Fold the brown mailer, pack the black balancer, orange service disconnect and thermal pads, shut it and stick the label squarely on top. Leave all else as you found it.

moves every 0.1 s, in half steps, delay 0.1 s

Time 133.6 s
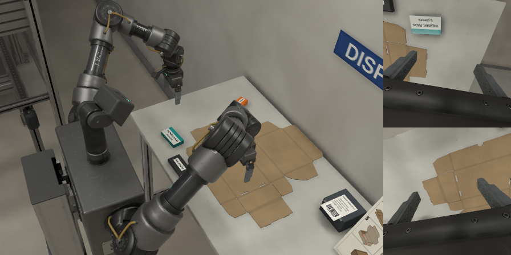C545 R552791487500600500458500591110e530694429 L490801595500600500458500591110e432705590

hold
R500496500 L500496500
R500486500e500486500 L500486500e500486500
R500474500e500472500 L500474500e500472500
R498462499e500462500 L500462497e500462500
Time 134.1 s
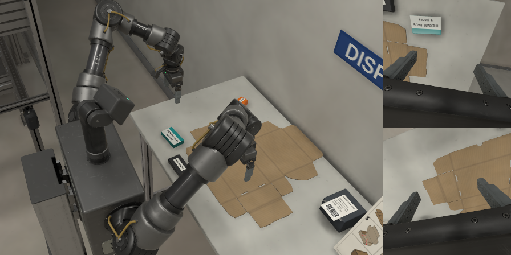C545 R552789487500600500458500591110e529693429 L490798595500600500458500591110e432704590

R498452499e497458497 L498452499e498458499
R500448500e497454497 L500448500e497454497
R500452500e498456499 L500452500e500454497
R501456498e500458500 L500456500e500456500
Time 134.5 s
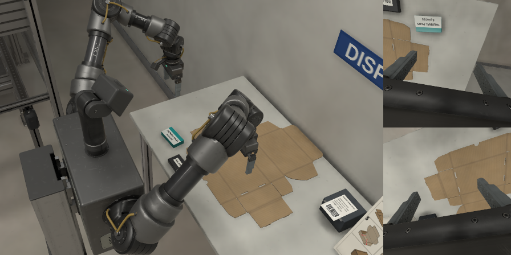C545 R552778487500600500458500591110e529684429 L490788595500600500458500591110e432695589

R501458498e500458500 L501458498e500458500
R500460500e500458500 L501460498e500460500
R498460499e500460500 L498460499e500460500
R498460499e500460500 L498458499e500460500
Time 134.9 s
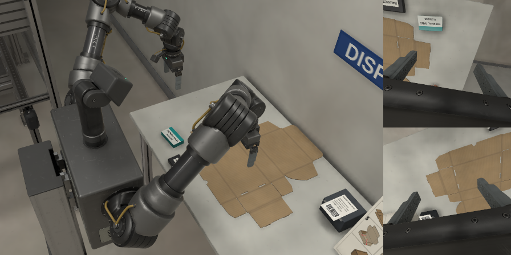C545 R552769487500600500458500591110e529675429 L490779595500600500458500591110e432686589

R500462500e500460500 L500460500e500460500
R500464500e502462501 L500464500e502462501
R500460500e500460500 L500460500e500460500
R500460500e500460500 L500460500e500460500
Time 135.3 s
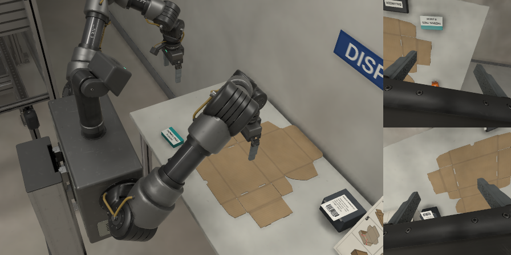C545 R552762487500600500458500591110e529666429 L490772595500600500458500591110e432677589

R500462500e502460501 L500462500e502460501
R498468499e506462502 L498468499e502464504
R500480500e506474502 L498480499e502476504
hold
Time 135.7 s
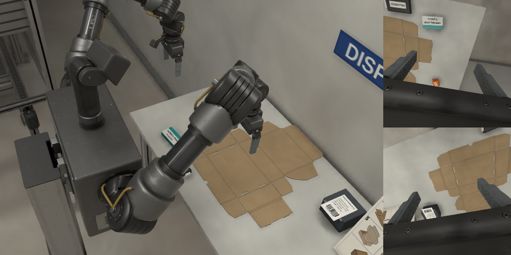C545 R552753487500600500458500591110e529658429 L490763595500600500458500591110e432668590

L502500501
hold
hold
hold
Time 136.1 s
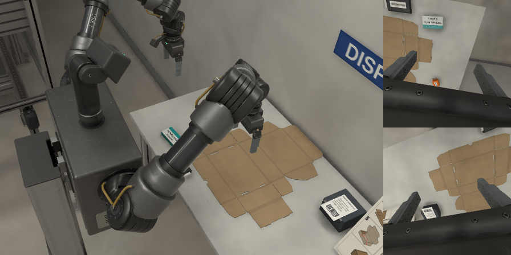C545 R552753487500600500458500591110e530657429 L490763595500600500458500591110e432667590

B500500501
B500500506
B500500515
B500500525
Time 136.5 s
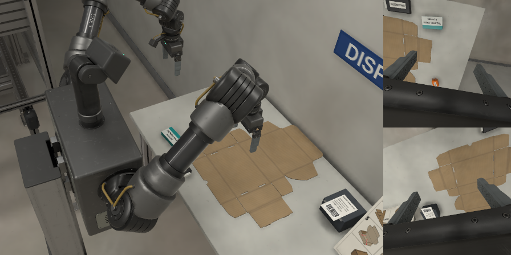C545 R552753488500600500457500590110e530656430 L489763596500600500457500590110e431667590

L496500502 B500500533
B500500542
L496500501 B500500550
B500500556
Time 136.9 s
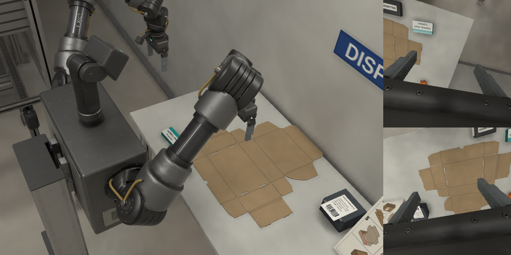C545 R548753500500600500449500586110e531656440 L475763601500600500449500586110e418667589

R498500501 B500500562
R498500501 B500500568
L497498500 B500500572
B500500576
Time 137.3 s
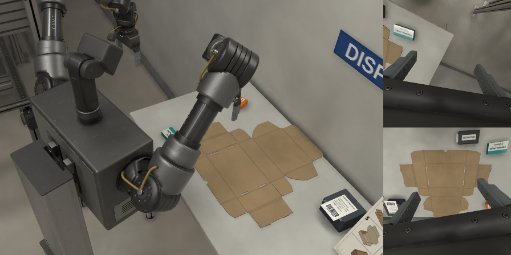C545 R536753521500600500434500575110e531657460 L445763607500600500434500575110e391667585

R497498499 B500500579
B500500581
L499500498 B500500581
B500500579
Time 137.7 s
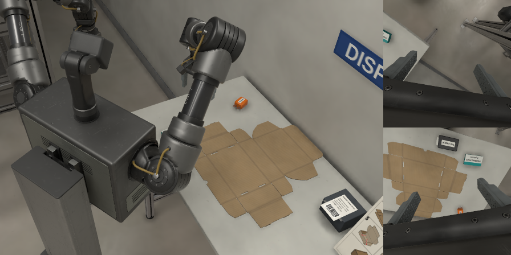C545 R515753545500600500418500557110e526657484 L407763606500600500418500557110e360667572

B500500578
B500500575
B500500570
B500500565
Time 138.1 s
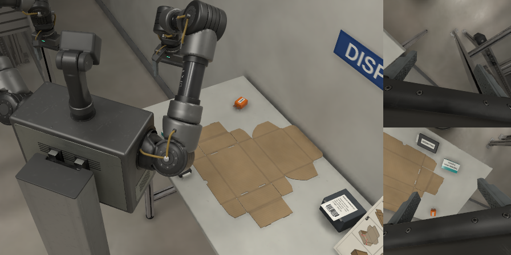C545 R490753563500600500407500536110e515657506 L370763596500600500407500536110e333667552

B500500560
L502498500 B500500553
R504500498 B500500546
B500500538
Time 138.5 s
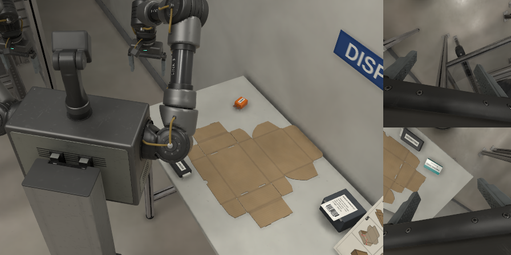C545 R466753573500600500401500516110e503657520 L342763581500600500401500516110e315667532

L504498501 B500500530
B500500520
L504500501 B500500511
R504500499 L504500501 B503500503
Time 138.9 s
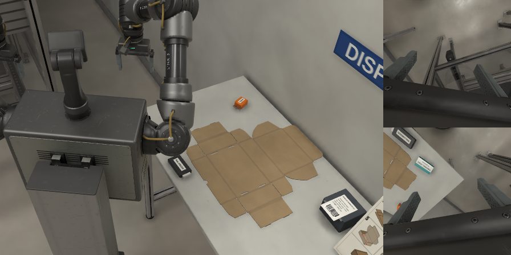C545 R456753575500600500400500508110e496656527 L331763574500600500400500508110e308667521

B514500500
B530500499
R502504513 B542500499
B548500499
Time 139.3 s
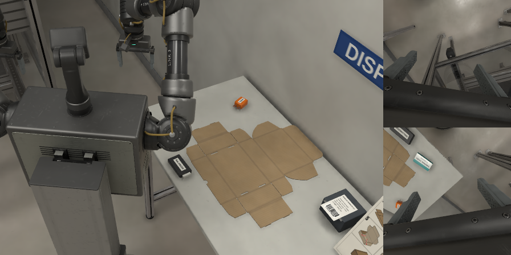C545 R457752579500600501400500508110e496656534 L332762578500600501400500508110e308667527

B549500499
B542500500
B527500500
B512500500
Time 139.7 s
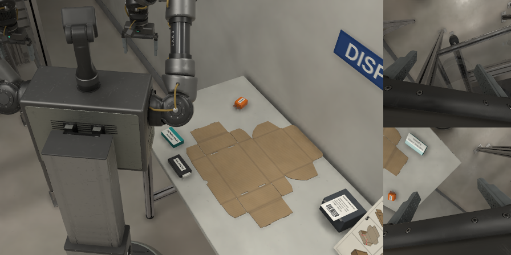C545 R459754606500600499400500508110e498656554 L334764604500600499400500508110e310667547

B502500498
B499500495
B499500492
L503502507 B500500489
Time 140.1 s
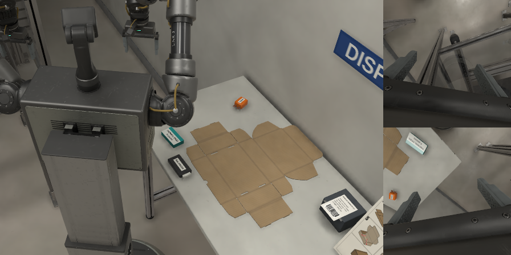C545 R460752603500600501400500509110e499656556 L335762603500600500400500509110e311667551

B500500486
B500500484
B500500484
B500500485
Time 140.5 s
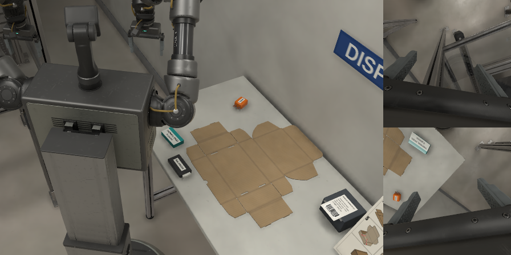C545 R465753605500600500401500513110e502656554 L340763609500600499401500513110e314667556

B500500485
B500500487
B500500489
B500500492
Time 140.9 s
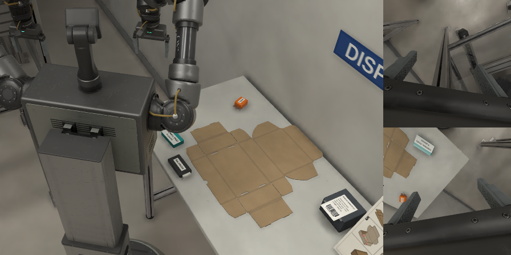C545 R470752601500600500401500517110e505656550 L346762611500600500401500517110e317667561

hold
B500500499
B500500499
B500500497
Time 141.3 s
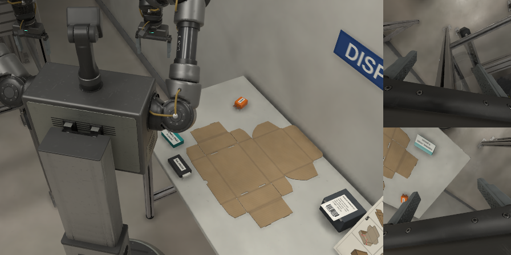C545 R472753601500600500402500519110e506656549 L348763613500600500402500519110e319667563

B500500496
B500500494
B500500493
B500500492
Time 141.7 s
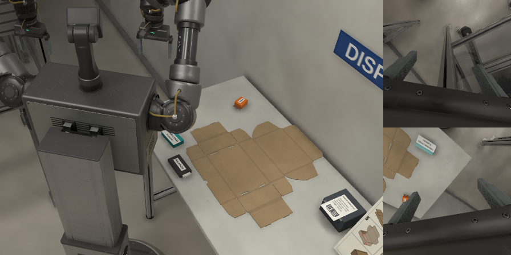C545 R474753601500600500402500520110e507656548 L350763615500600500402500520110e320667564

B500500492
B500500492
B500500492
B500500493
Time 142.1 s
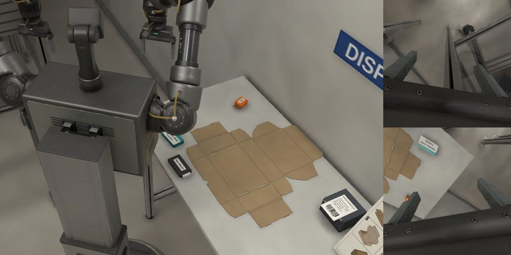C545 R477753599500600500403500522110e508656547 L353763616500600500403500522110e322667567

B500500494
B500500496
B500500497
hold
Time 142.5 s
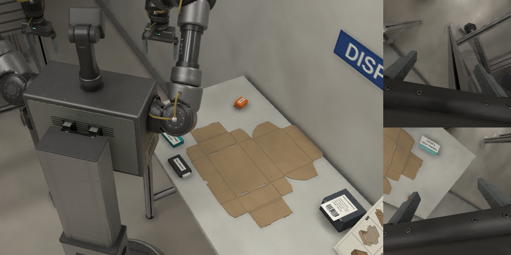C545 R479753599500600500403500524110e510656545 L355763618500600500403500524110e323667569

hold
hold
hold
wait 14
L517488478e488504494
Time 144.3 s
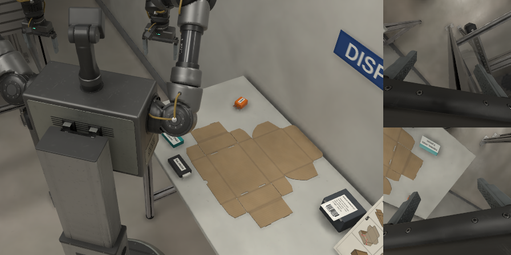C545 R479753598500600500403500524110e510656545 L356763618500600500403500524110e324667569

L533478459e484500488
L540472449e493490482
L542472449
L542472449
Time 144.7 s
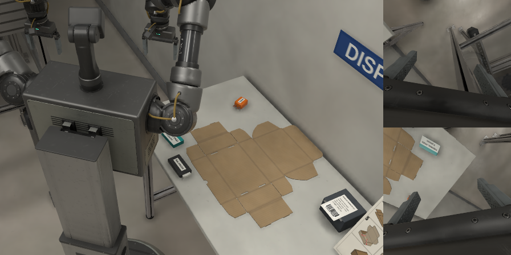C545 R479753599500600500403500524110e510656545 L362758609500600500403500524110e322667567

L537474455e494496492
L523486471e490506500
Le496506502
hold
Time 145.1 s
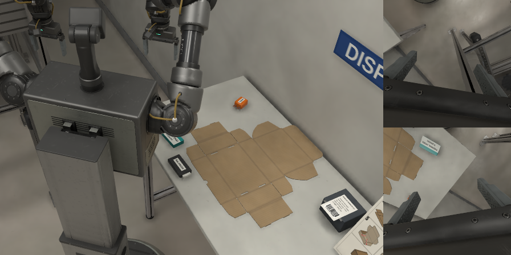C545 R479753598500600500403500524110e510656545 L369754601500600501403500524110e321665564

hold
L502498500
B500500495
B500500485
